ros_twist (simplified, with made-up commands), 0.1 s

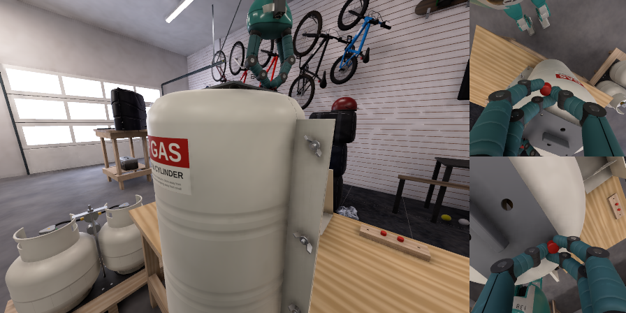R 539 -149 1144, 2 -6 -100, 8 -100 6, 0, tips 0 -6 142, 12 16 146, -12 4 143. L 375 4 1203, 1 -1 -100, 46 89 -1, 0, tips 0 11 145, 12 -13 146, -12 6 142. Base. Head -10 12. Camera 198 -15 1062, 96 -16 -21, -17 -99 0

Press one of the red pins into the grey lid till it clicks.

right_twist: {linear: {x: -0.001, y: 0.002, z: 0.034}, angular: {x: 0.00, y: 0.00, z: 0.00}}
right_gripper: {position: 0.000}
right_thumb: {thumb_x: 0.000, thumb_y: 0.000, thumb_z: 0.000}
right_index: {index_x: 0.000, index_y: 0.000, index_z: 0.000}
right_middle: {middle_x: 0.000, middle_y: 0.000, middle_z: 0.000}
left_twist: {linear: {x: 0.000, y: 0.000, z: 0.000}, angular: {x: 0.00, y: 0.00, z: 0.00}}
left_gripper: {position: 0.000}
left_thumb: {thumb_x: 0.000, thumb_y: 0.000, thumb_z: 0.000}
left_index: {index_x: 0.000, index_y: 0.000, index_z: 0.000}
left_middle: {middle_x: 0.000, middle_y: 0.000, middle_z: 0.000}
cmd_vel: {linear: {x: 0.000, y: 0.000}, angular: {z: 0.00}}
head: {pan: 0.00, tilt: 0.00}
